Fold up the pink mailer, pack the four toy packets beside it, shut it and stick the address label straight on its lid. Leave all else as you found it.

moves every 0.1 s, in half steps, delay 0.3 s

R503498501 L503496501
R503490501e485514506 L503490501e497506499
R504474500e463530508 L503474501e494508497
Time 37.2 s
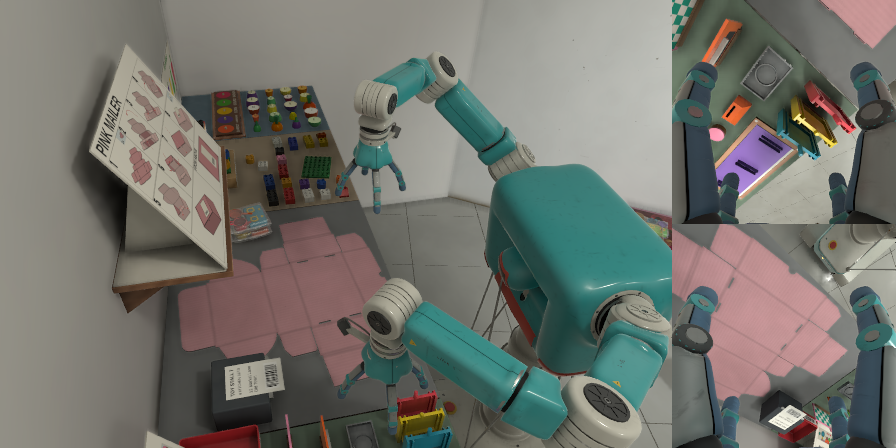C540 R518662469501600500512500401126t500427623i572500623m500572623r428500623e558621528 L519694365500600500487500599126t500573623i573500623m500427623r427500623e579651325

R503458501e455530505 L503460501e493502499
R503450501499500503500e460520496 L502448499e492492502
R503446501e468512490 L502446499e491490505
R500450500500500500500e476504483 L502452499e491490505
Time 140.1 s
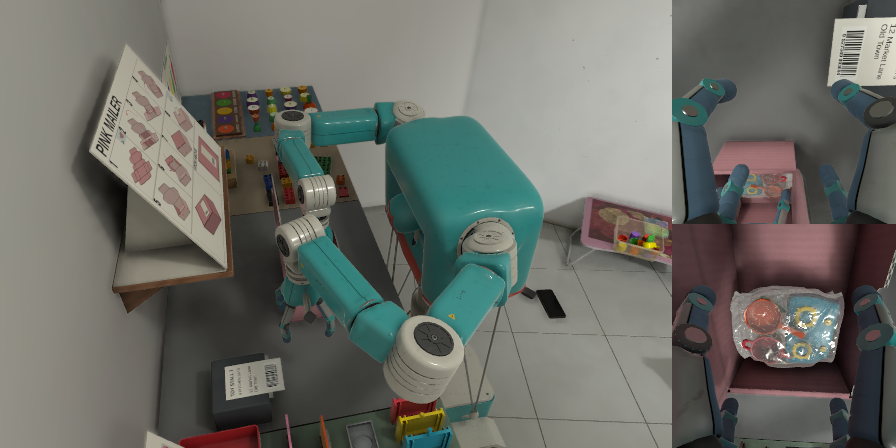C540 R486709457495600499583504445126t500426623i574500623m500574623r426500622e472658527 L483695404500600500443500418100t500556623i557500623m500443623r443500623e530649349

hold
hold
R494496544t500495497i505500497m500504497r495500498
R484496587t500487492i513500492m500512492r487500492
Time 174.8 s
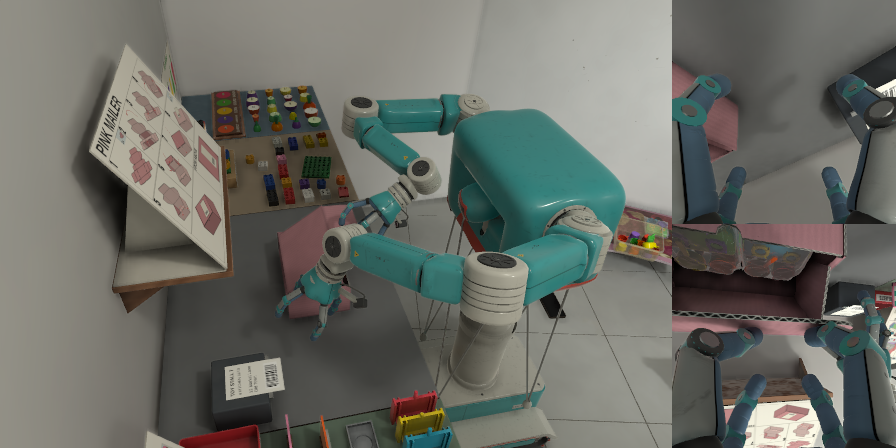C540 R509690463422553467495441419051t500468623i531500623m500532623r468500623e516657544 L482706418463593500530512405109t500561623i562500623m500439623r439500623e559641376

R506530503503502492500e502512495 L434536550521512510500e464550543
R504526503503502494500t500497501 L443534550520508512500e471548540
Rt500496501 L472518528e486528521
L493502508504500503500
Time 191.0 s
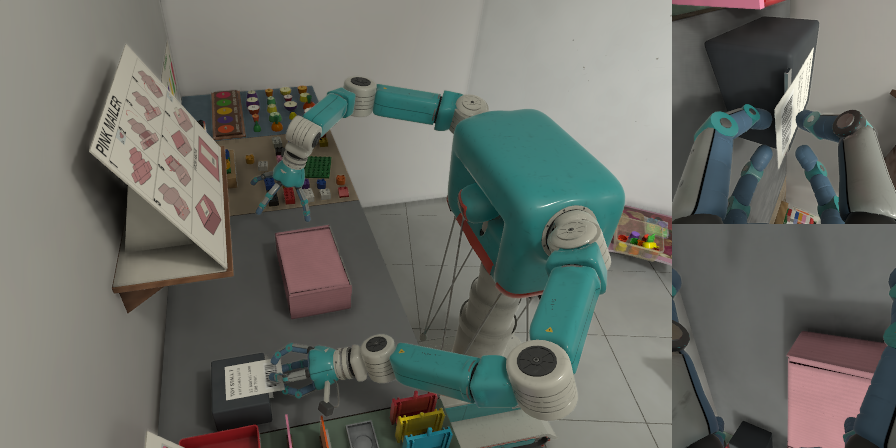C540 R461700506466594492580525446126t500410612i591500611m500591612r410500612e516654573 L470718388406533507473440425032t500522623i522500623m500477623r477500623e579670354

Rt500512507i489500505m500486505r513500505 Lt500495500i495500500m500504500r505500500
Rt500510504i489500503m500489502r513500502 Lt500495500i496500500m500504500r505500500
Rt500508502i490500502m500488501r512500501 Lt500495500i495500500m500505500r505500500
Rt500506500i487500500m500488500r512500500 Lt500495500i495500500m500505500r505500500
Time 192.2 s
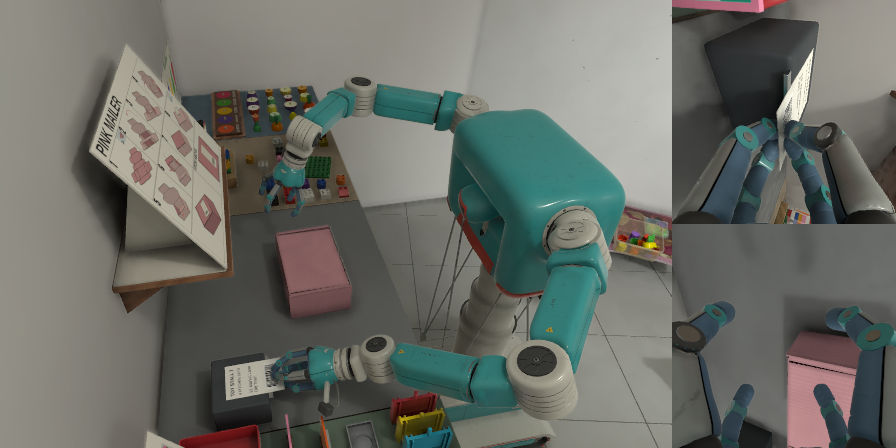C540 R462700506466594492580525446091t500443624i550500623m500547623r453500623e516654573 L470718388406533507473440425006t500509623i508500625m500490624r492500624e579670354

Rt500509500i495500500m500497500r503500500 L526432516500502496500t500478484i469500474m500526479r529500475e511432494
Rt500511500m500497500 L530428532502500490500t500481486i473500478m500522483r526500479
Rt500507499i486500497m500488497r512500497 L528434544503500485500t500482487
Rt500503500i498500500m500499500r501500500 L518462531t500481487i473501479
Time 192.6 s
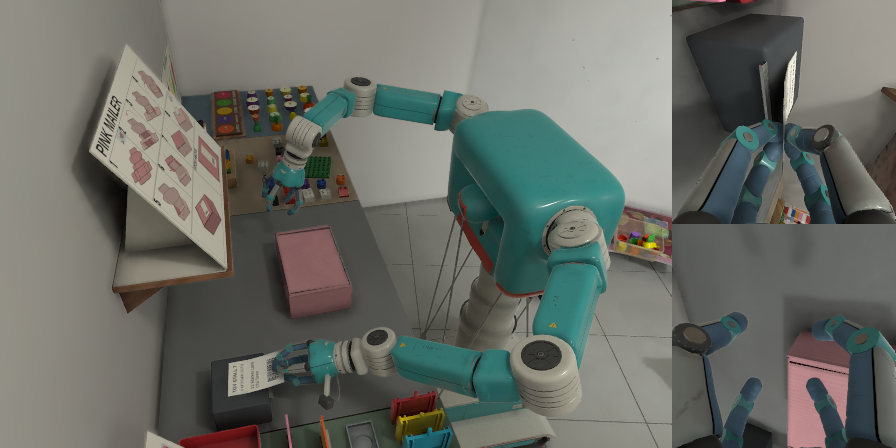C540 R461700506466594492580525446071t500454624i538500624m500538623r462500623e516654573 L471711389406533508472440425000t500506623i506500623m500494621r494500622e580665353

Rt500502500i501500500 L507486510500500496500
hold
hold
R503496501
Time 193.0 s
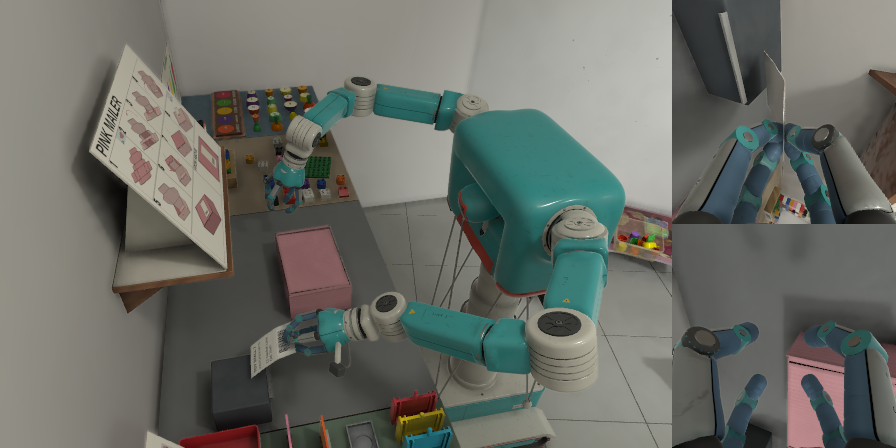C540 R461700506466594492580525446054t500464623i530500622m500531622r469500622e516654573 L476699396409540509468443424000t500506622i506500623m500494621r494500622e581650354

hold
L510494520500498500500
L526490559501496497500i473501478m500522484r526501479
L539486583503496496500i473501478r526501479
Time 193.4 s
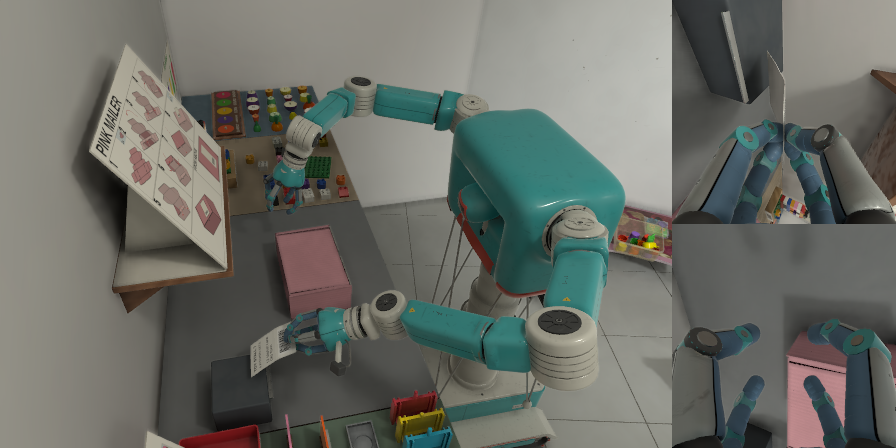C540 R462700506466594492580525446056t500465623i534500623m500535623r465500623e516654573 L476699396409541508467443424000t500506623i506500623m500494621r494500622e581650354

L543486591503494496500t500481486i473501478r526501479
L542486589500494496500i473502478r526502479
L542488589500494496500i473502478r526502479
L540488590502496495500i473502478r526502479e451490539
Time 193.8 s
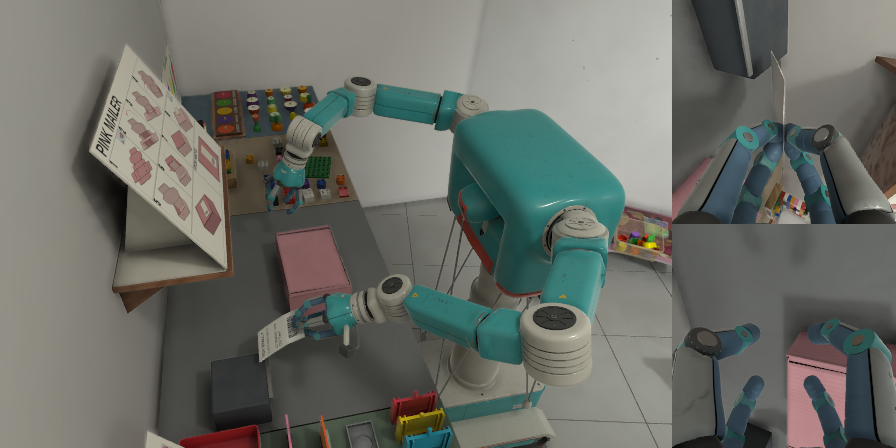C540 R462700506466594492580525446056t500465623i535500623m500535623r465500623e516654573 L481698407410543507468445423000t500506623i506500623m500494621r494500622e579649356

L538488591502496495500i473502478r526502479e444488549
L532488592500496496500i473502478r526502479e440490558
Re500494500 L522492594501496497500i473502478r526502479
L509496595i473502478r526502479
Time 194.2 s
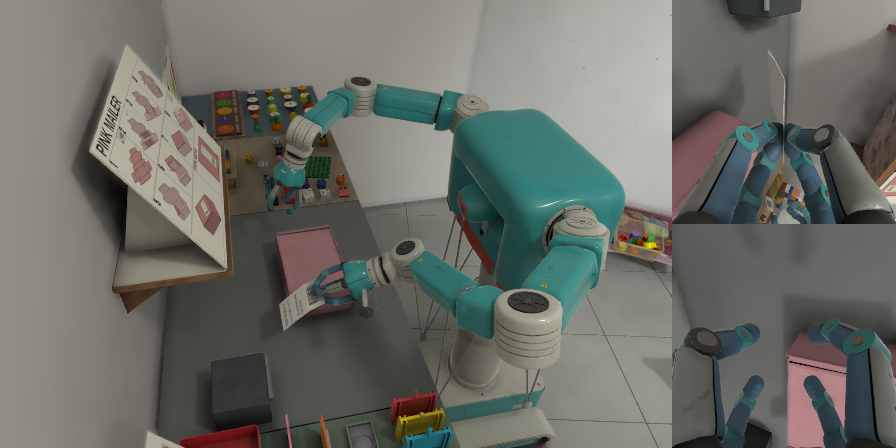C540 R462700506466594492580525446056t500465623i535500623m500535623r465500623e516654573 L490696426411546503469446421000t500506622i506500623m500494621r494500622e569647363

L495498595i473502478r526502479
L487502597i473502478r526502479
L483504597i473502478m500521485r526502479
L482504595i473502478r526502479
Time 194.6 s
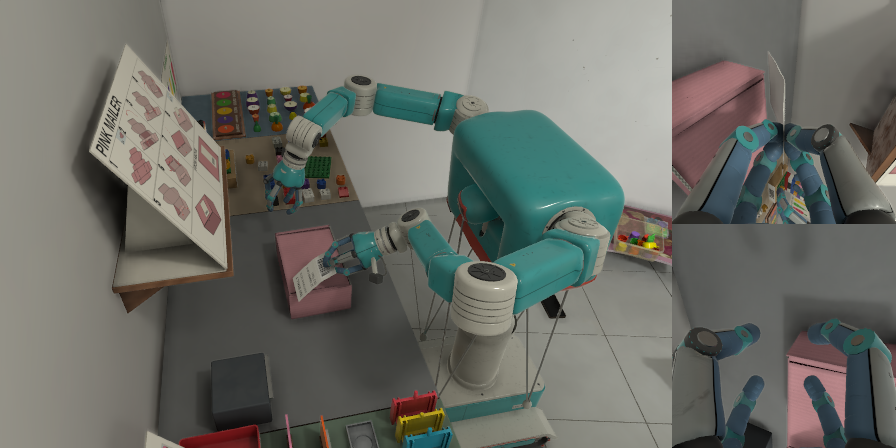C540 R461700506466594492580525446056t500465623i535500623m500535623r465500623e516653573 L495695447412548501470447420000t500506622i506500623m500494621r494500622e555647378

L481504593i473503478r526503479e467506594
L489510574500500500500i473503478r526503479e476508576
L503524537i473503478r526503479
L512538510i473503478r526503479
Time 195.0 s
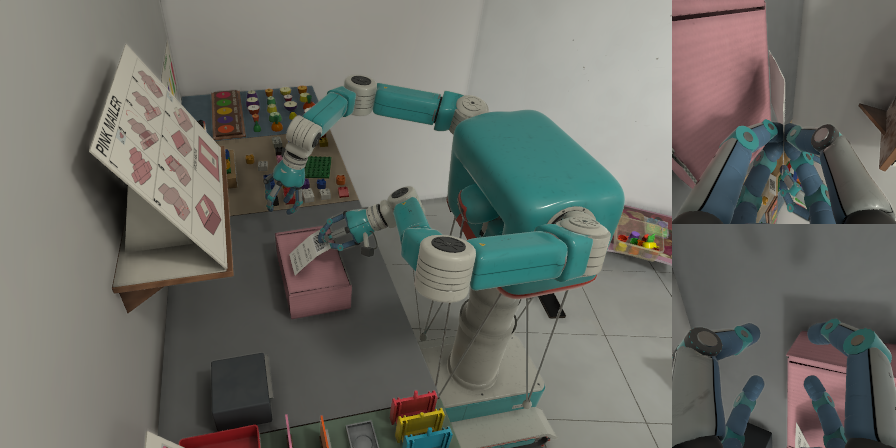C540 R461700506466594492580525446056t500465623i535500623m500535623r465500623e516653573 L492696468412548501470447420000t500506622i506500623m500494621r494500622e545650398

L514538502i473503478r526503479
L513534504i473503478r526503479
L513530504i473503478r526503479
L512526501t500480486i473503478r526503479
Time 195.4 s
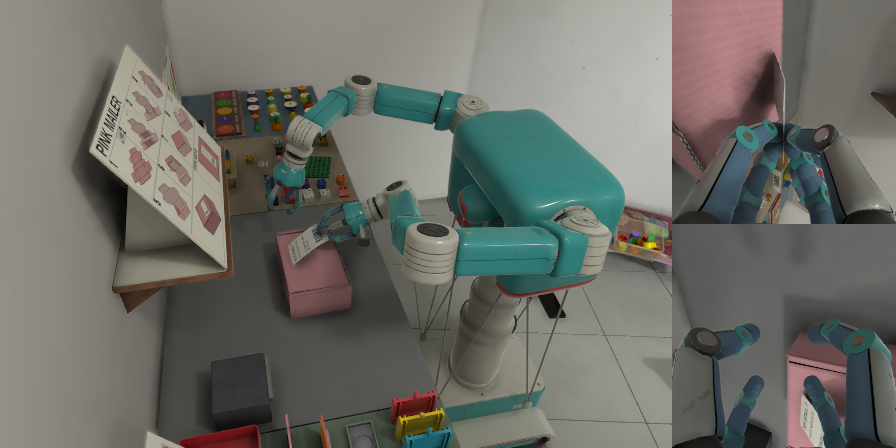C540 R462700506466594492580525446056t500465623i535500623m500535623r465500623e516653573 L491702478412548501470447420000t500506622i506500623m500494621r494500622e541654408

L510526502i473503478r526503479
L508518503i473503478r526503479
L505506502i472503478r526503479
Li472503478m500521486r526503479
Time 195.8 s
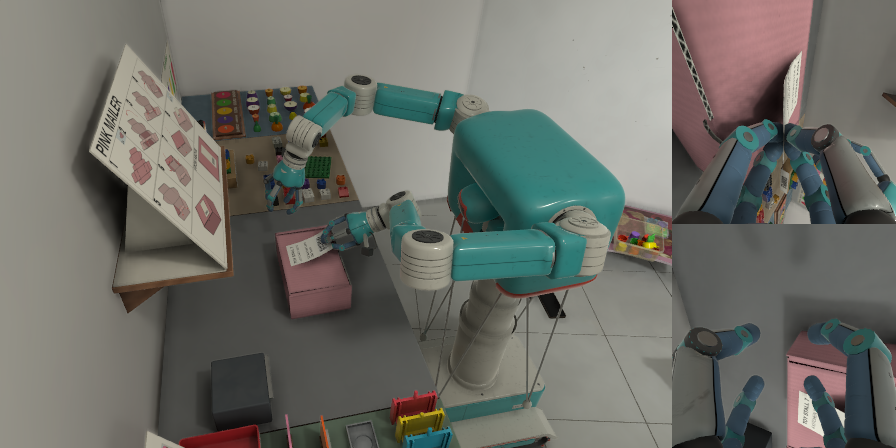C540 R462700506466594492580525446056t500465623i535500623m500535623r465500623e516653573 L494709478412548501470448420000t500506622i506500623m500494621r494500622e541659409

Li472503478r526503479
Li472504478m500521485
Li472504478
Li472504477
R503498494 Li472504477
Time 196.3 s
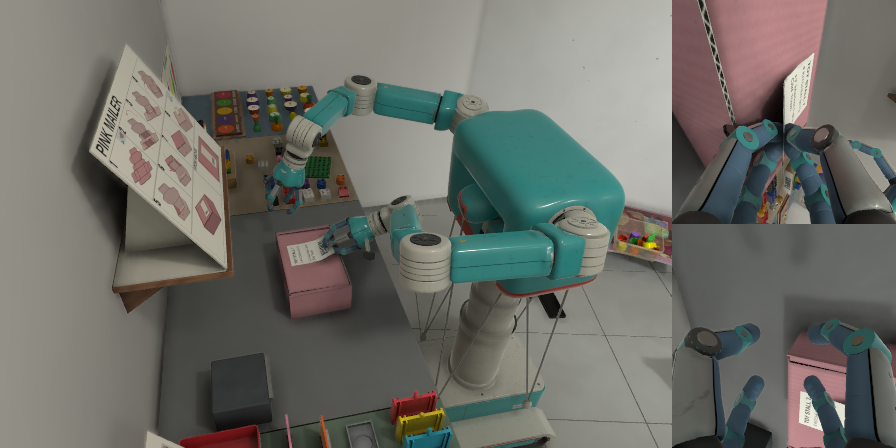C540 R461700506466594492580525446056t500465623i535500623m500535623r465500623e516653573 L495712479412548501470448420000t500506623i506500623m500494622r494500622e541661410

R514500457 Li472504477
R523504418502498499500 L502498499i472504477
R527508400 Li472504477
R527508400 Li472504477
R527510405 Li472505477
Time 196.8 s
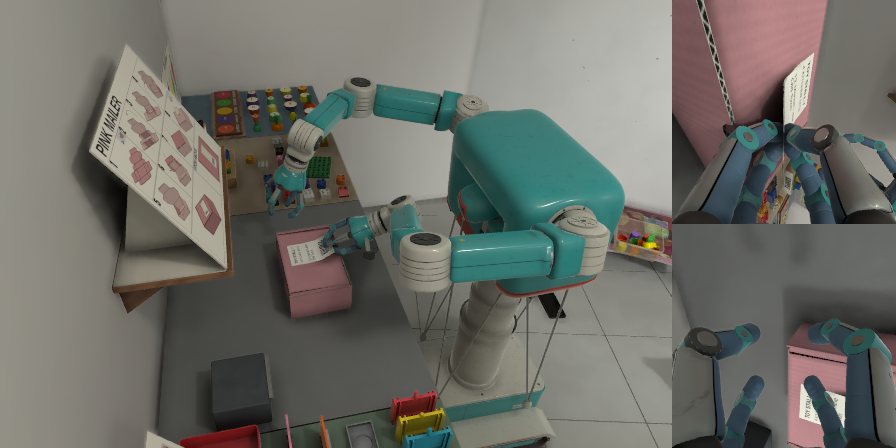C540 R463701500466594492581525446056t500465623i535500623m500535623r465500623e516653570 L495712479412548501470447420000t500506623i506500623m500494622r494500622e541661410

R526516412500500500500 Li472505478
R518526443 Li472505478
R507534478 Li472505477
R502538499 Li472505477
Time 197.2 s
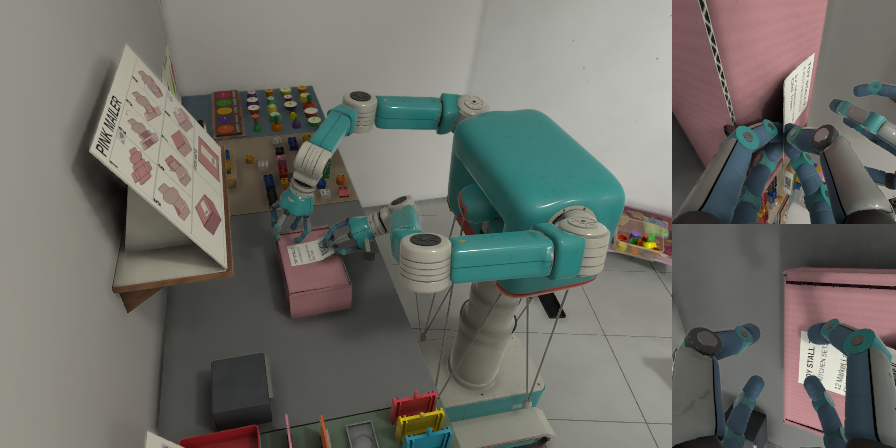C540 R468704478467594493581525447056t500465623i535500623m500535623r465500623e515655550 L495712479412548501470448420000t500506623i506500623m500494622r494500622e541661410

R501536502 Li472505478m500520486
R502520499 Li472505478
Li472505477
Lt500478483i469505473m500524482r529500475
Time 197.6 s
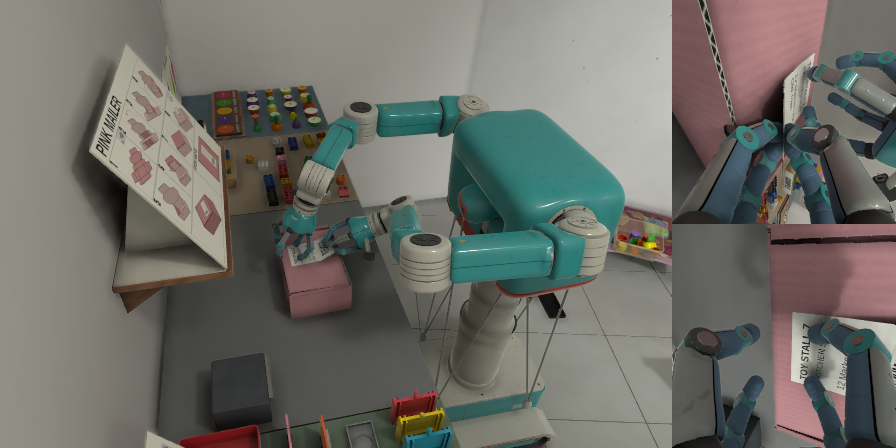C540 R470712473467594493581525447056t500465623i534500623m500535623r465500623e516659543 L495712479412548501470448420000t500506623i506500623m500494622r494500622e541661410

R501510502i502500501 Lt500480486i472506477m500520486r526500479
Rm500503501 Lt500485490i478504484m500516490r520500485
L503494501t500495497i492502496m500506497r508500496
Ri503500501 L503492501t500501500i501500500m500499500r499500500
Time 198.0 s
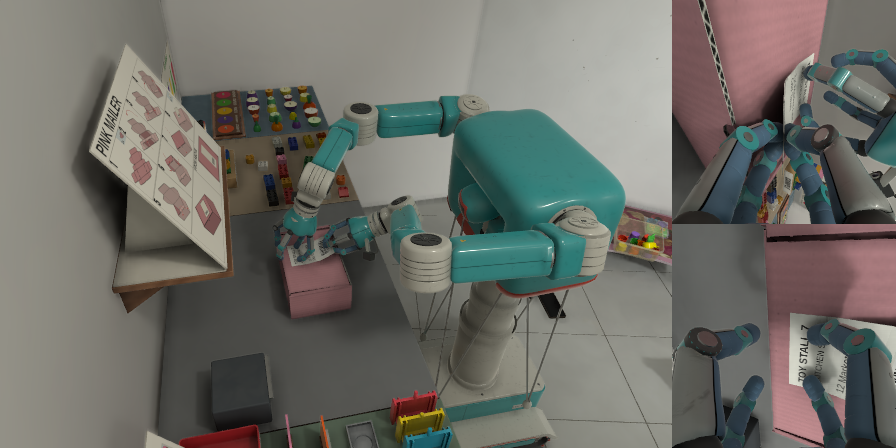C540 R470712473467594493581524447055t500465623i534500622m500533622r465500623e516660543 L495712479412548501470447420000t500506622i506500623m500494621r494500622e541661410

Rm500504502 L501492502t500502500i502500500m500498500r498500500
Ri503500502 L501492502t500503499i503500499m500497499r497500499
L503492501t500503499i504500499m500497499r497500499
Ri504500502m500505502 L502492499t500511500i514500499m500487500r488500500
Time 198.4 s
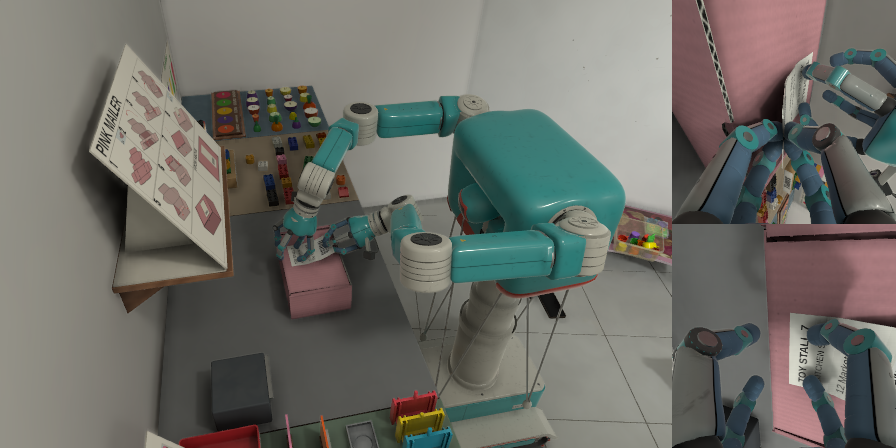C540 R470712473467594492581524447055t500465623i534500622m500533622r465500623e516660543 L495711479412548501470447420003t500508623i507500624m500492622r493500623e541660410

L504492498t500513501i519500499m500481501r486500501
Rm500506501 L504492498t500511501i520500499m500481501
Ri505500502 Lt500506500i515500499m500492501
Rm500506501 Li510500499m500501500r497500500
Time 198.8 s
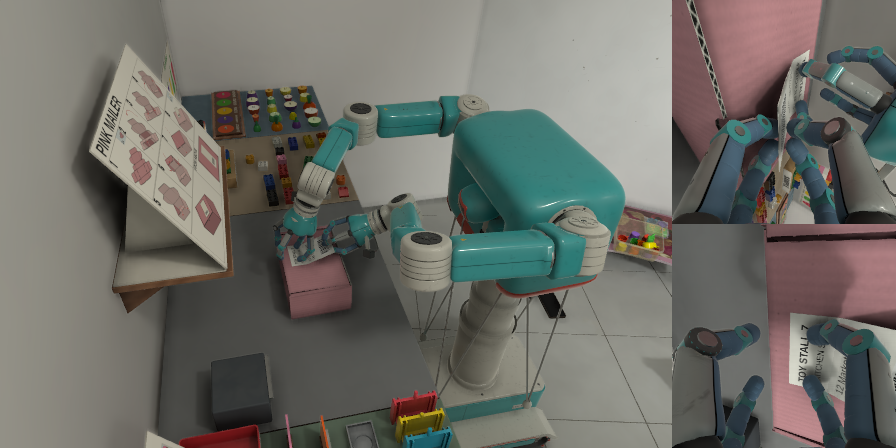C540 R470712473467594492581524447055t500465623i534500623m500533623r465500623e516660543 L495710479412548501470448420018t500515623i514500622m500484622r486500622e541660410

Rm500506501 L504498498i507500500m500505500
Ri506500501 Lr499500500
L504500498i504500501
Rm500506501 L502500504i504500502
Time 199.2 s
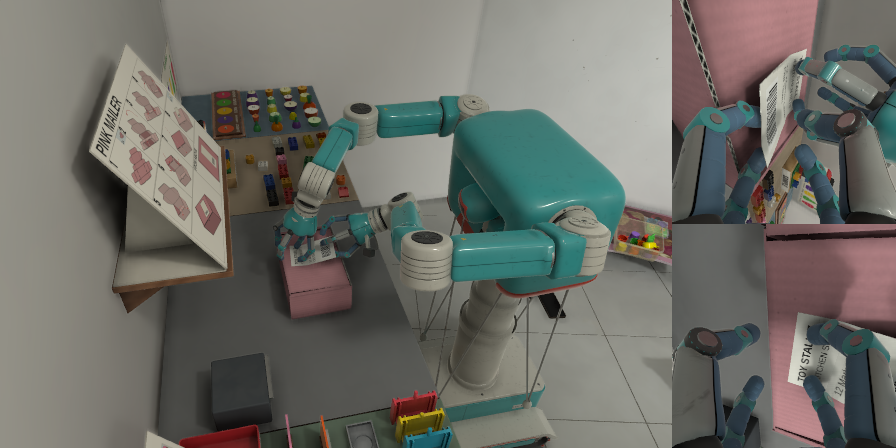C540 R470712473467594492581524446056t500465623i534500623m500534623r465500623e516660543 L495709479412548501470448420037t500524623i527500621m500473623r477500623e541659410

L502500508i503500502
Ri507500502m500507502 L499500512i501500502
L498502513i499500501
L499502512i497500501
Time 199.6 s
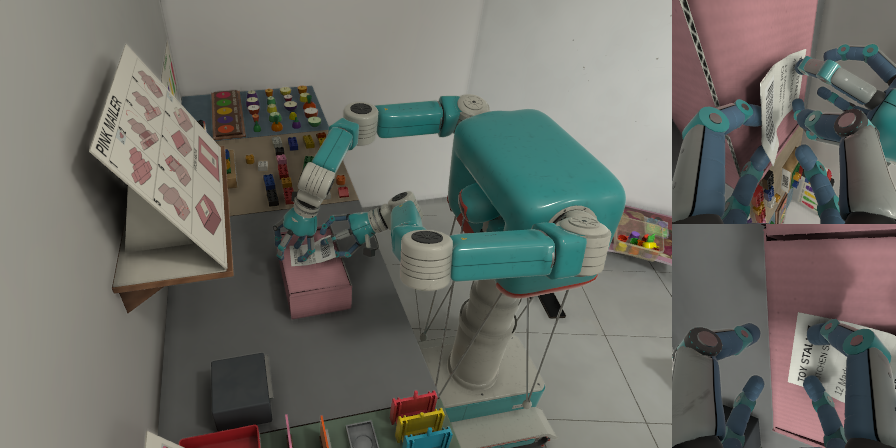C540 R470712473467594492581524446056t500465623i534500623m500534623r465500623e516660543 L495709479412548501470447420034t500524623i529500622m500476623r477500623e541659410

Li494500500
Ri508500502 Li492500500
hold
Rm500508502 Li497500499
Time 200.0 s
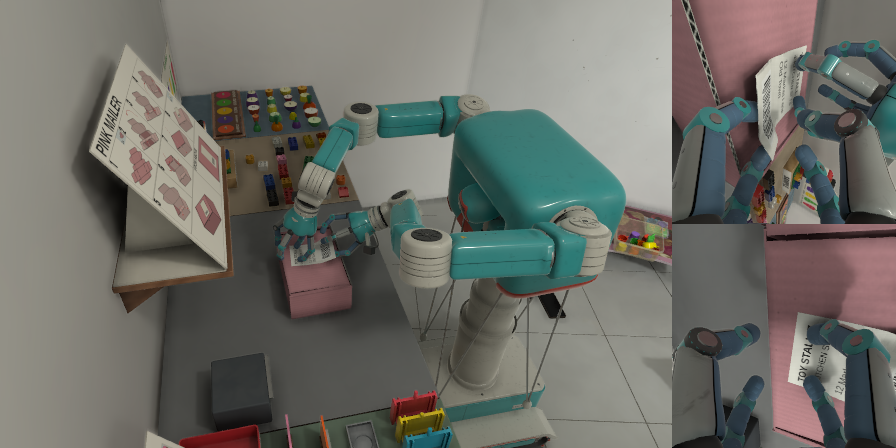C540 R470712473467594492581524447056t500465623i534500623m500534623r465500623e516660543 L495709481413548501470447421034t500524623i530500624m500476623r477500623e540659412

hold
Ri509500502 L497498499
Ri509500501m500508501
hold
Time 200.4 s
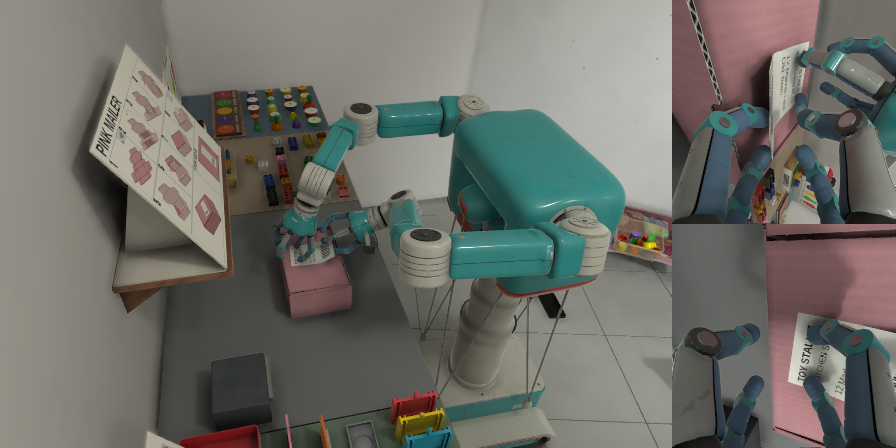C540 R470712473467594492581524447056t500465623i534500623m500534623r465500623e516660543 L495710481412548501470447420034t500524623i524500624m500476623r477500623e540660412

Ri510500501m500509501
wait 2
R499510503500496500500m500509502
R496508502500492500500
R496508502500490500500i510500502
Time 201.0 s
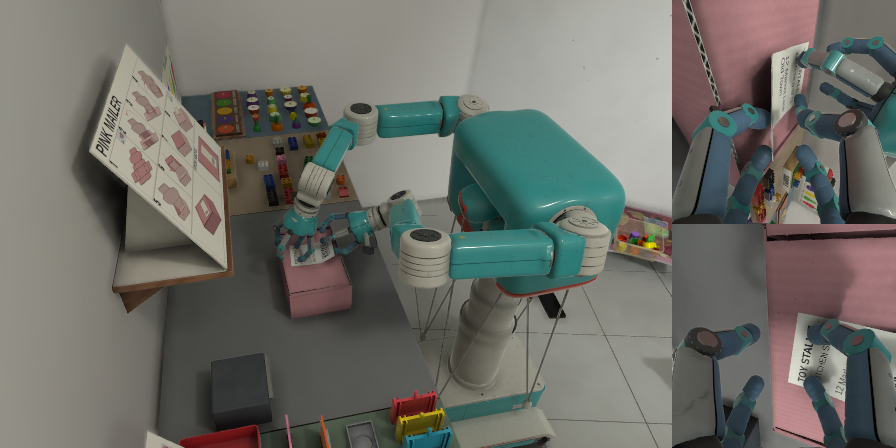C540 R470712473467594492581524447056t500465623i534500623m500534623r465500623e516660543 L494710481412548501470448420034t500524623i524500623m500476623r477500623e540660412

R495508503501488502500
R495510503501488502500e499500507
R495510503500490500500i507500502
R496510505500494500500i506500502
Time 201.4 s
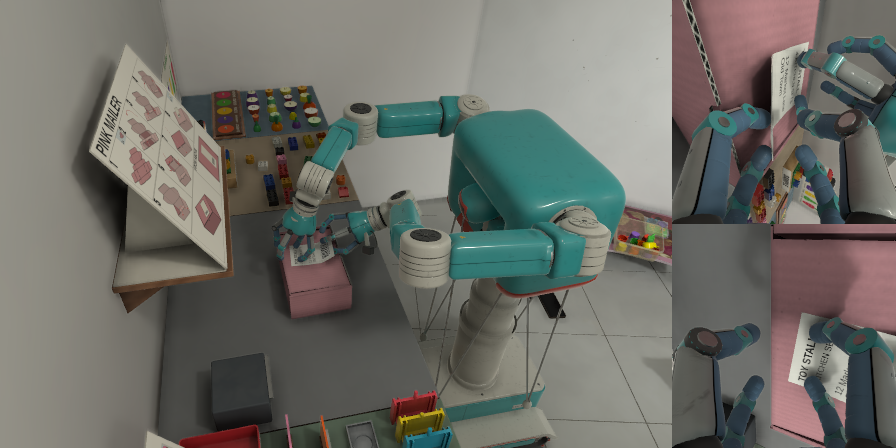C540 R470712473468594490584524451057t500465623i536500623m500536623r465500623e516660544 L494710481412548501470448420034t500524623i524500623m500476623r477500623e540660412

Ri505500502m500506501
Ri504500501m500505500
R499512503m500504500
Ri503500501m500503500 Lt500496500i496500500m500503500r504500500
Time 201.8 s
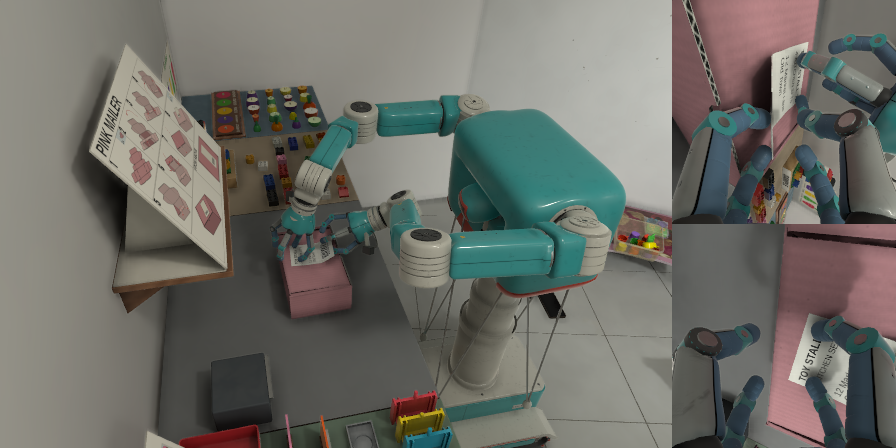C540 R469712472468594488587524456059t500465623i538500624m500538624r465500623e516660544 L494710481412548501470447420034t500524623i524500623m500476623r477500623e540660412

Rm500502501 L501500497m500504500r505500500
Ri502500501 L502502495t500495500i495500500r505500500
Rm500501501 L501502493t500495500i495500500m500504500r505500500
Ri501500501m500500501 L503502494500502500500t500495500i495500500m500504500r505500500
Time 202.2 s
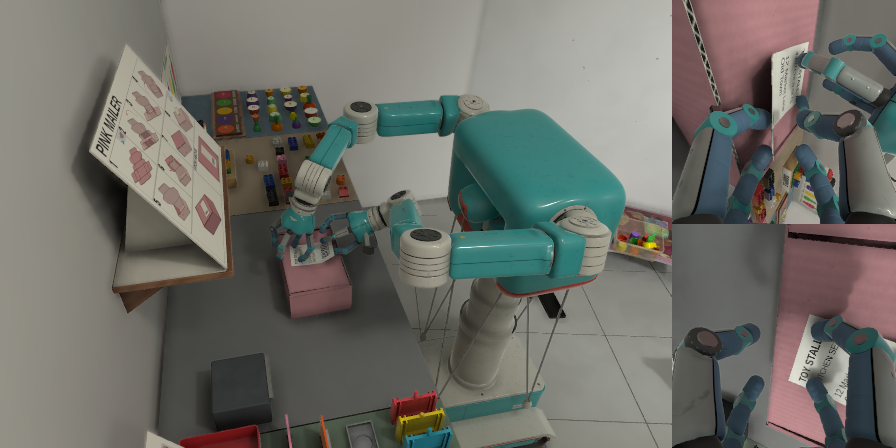C540 R469712472468594489587524457060t500465623i538500623m500538623r465500623e516660544 L494710481412548501470447420031t500522623i522500623m500478623r478500623e540660412

Ri500500501 L503502494t500495500i495500500m500504500r505500500
Rm500499500 L503502492t500495500i495500500m500504500r505500500
Ri499500501 L501502493t500495500i495500500m500504500r505500500
Rm500498500 L502502495500502500500t500495500i495500500m500504500r506500500
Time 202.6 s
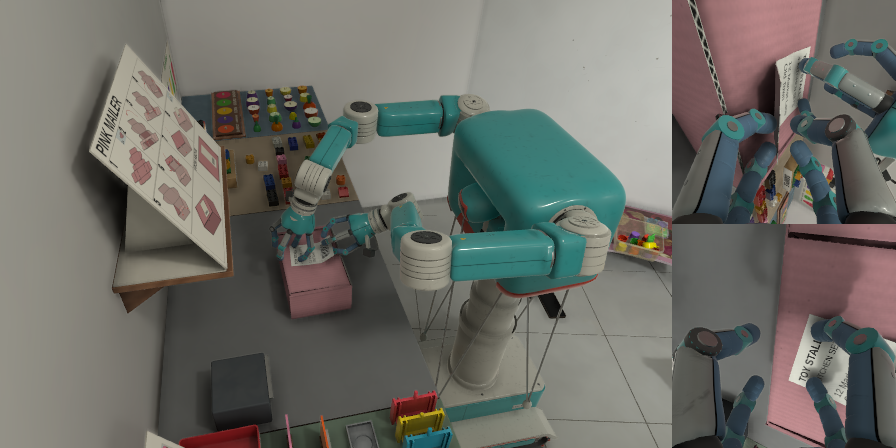C540 R469712472468594488587524457060t500465623i538500623m500538624r465500623e516660544 L495710480412548502470447421020t500516623i517500623m500482623r484500623e541660411

Ri499500501m500498500 L503502494i495500500m500504500
Ri499500501m500498500 L503502494m500505500
Ri498500501m500498500 L502502495500502500500t500499500m500505500
L501502493t500497498i495500497m500504498r506500497
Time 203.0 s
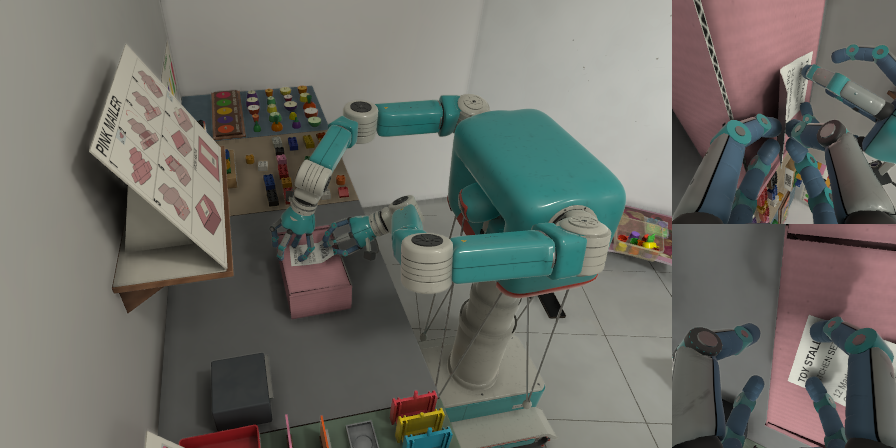C540 R469712473468594489587524457058t500465623i537500623m500537623r465500623e516660544 L495711478412548503469447421010t500510623i511500623m500486623r489500624e541660409

L503502492t500493496i489500494m500509495r512500494
R498506501m500499500 L503500492t500491495i487500492m500510493r514500492
R498492501i500500501 Lt500492496i489500494r512500493
R497478504i501500500 L503498496t500493496i490500494m500507495
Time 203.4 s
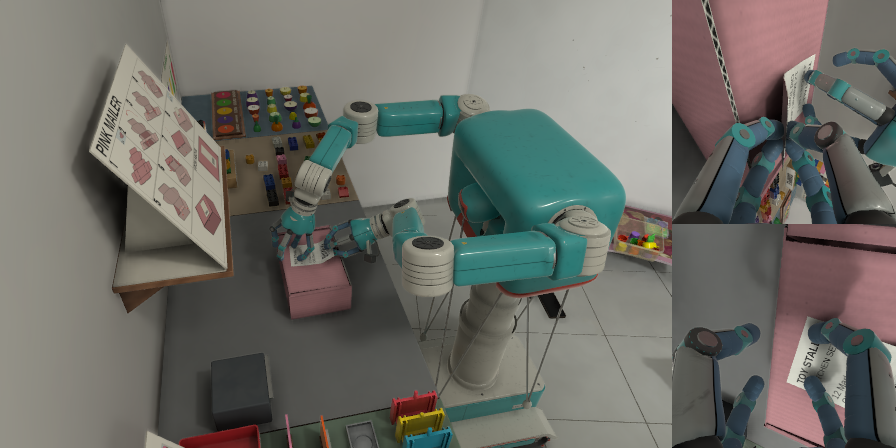C540 R469712473468594489587524457056t500465623i535500623m500535623r465500623e516660544 L496712477412548504468447421004t500508623i508500623m500491622r492500623e541661407

R500470518504504503500m500501500 Lt500495497i492500496m500505497r509500495
R503476532506508503500i501500499 Lt500496498i495500497m500503498r507500496
R501486545509512504500
R498494553511514503500 L501498502i494500497m500504498
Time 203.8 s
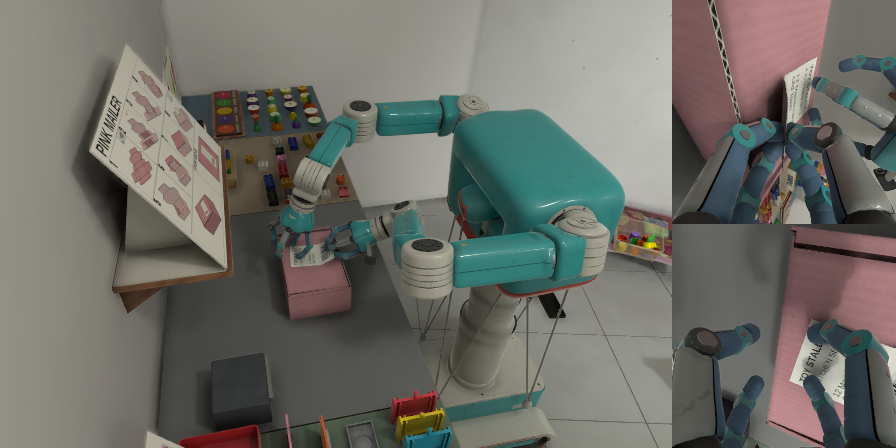C540 R468710473468594489587524456056t500465623i534500624m500534623r465500623e516659545 L496712476412548503468448421001t500507622i507500622m500492621r493500623e541661406

R500498556511514503500
R501500554511514503500 Lr508500496
R500508538508510503500
R501516520504506500500
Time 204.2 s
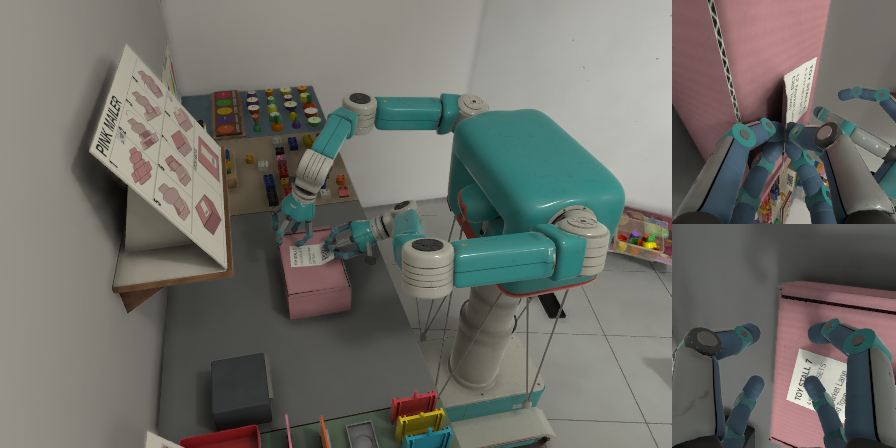C540 R468707484465594499582530451057t500465623i535500623m500535623r465500623e515656550 L496712476412548503468447421002t500507622i507500622m500492621r493500623e541661406

R501522506
R501522502 Lr507500496
R503514501
Li495500497
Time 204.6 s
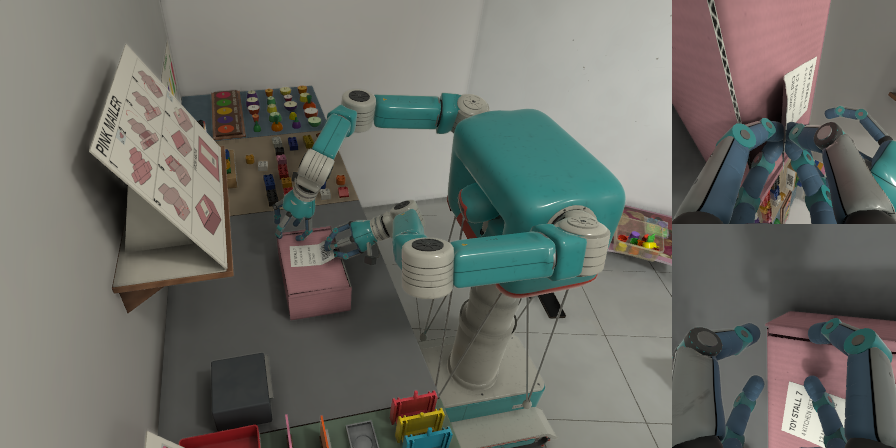C540 R468710491464593506578533447057t500465623i535500623m500535623r465500623e515656555 L496712476412548503468447421002t500507622i507500622m500492621r493500623e541661406

hold
R499504503501500502500m500504502
hold
Rm500505502
